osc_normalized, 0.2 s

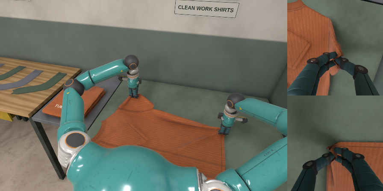R 525 -324 57, 19 -1 -98, -98 0 -19, 0, tips 0 -8 145, 12 5 146, -12 5 146. L 577 168 150, 19 0 -98, 98 1 19, 0, tips 0 8 145, 12 -3 146, -12 -4 146. Base. Camera -229 -111 787, 77 22 -60, 28 -96 0

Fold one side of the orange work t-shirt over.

[-0.011, -0.002, 0.002, -0.003, -0.019, 0.001, 1.00, 0.000, 0.000, 0.000, 0.000, 0.000, 0.000, 0.000, 0.000, 0.000, -0.056, -0.003, 0.020, 0.002, -0.012, 0.000, 1.00, 0.000, 0.000, 0.000, 0.000, 0.000, 0.000, 0.000, 0.000, 0.000, 0.000, 0.000, 0.000]
